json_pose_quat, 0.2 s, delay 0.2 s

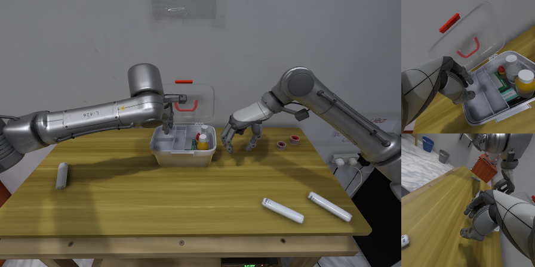R 601 -70 882, -2 6 -100, -10 99 6, 37, tips 14 24 134, 26 78 135, 7 77 135, -11 44 71. L 684 170 883, 1 0 -100, -100 -10 -1, 18, tips 16 -34 134, 25 -68 136, 6 -68 136, -11 -44 72. Base. Head 5 37. Camera 143 8 1274, 80 7 -60, 9 -100 0
{"right": {"position": [0.601, -0.070, 0.882], "rotation": [0.010, 0.048, -0.998, -0.031], "gripper": 0.037, "thumb": [0.014, 0.024, 0.134], "index": [0.026, 0.078, 0.135], "middle": [0.007, 0.077, 0.135], "ring": [-0.011, 0.044, 0.071]}, "left": {"position": [0.684, 0.170, 0.883], "rotation": [0.002, -0.740, 0.672, -0.002], "gripper": 0.018, "thumb": [0.016, -0.034, 0.134], "index": [0.025, -0.068, 0.136], "middle": [0.006, -0.068, 0.136], "ring": [-0.011, -0.044, 0.072]}, "base": [0.000, 0.000, 0.000], "head": [0.087, 0.641]}

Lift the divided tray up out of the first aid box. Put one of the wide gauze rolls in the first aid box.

{"right": {"position": [0.562, -0.111, 0.864], "rotation": [0.007, 0.205, -0.979, -0.021], "thumb": [0.015, 0.024, 0.134], "ring": [-0.011, 0.043, 0.071]}, "left": {"position": [0.684, 0.171, 0.883], "rotation": [0.002, -0.740, 0.673, -0.002], "ring": [-0.011, -0.043, 0.071]}, "head": [0.085, 0.641]}
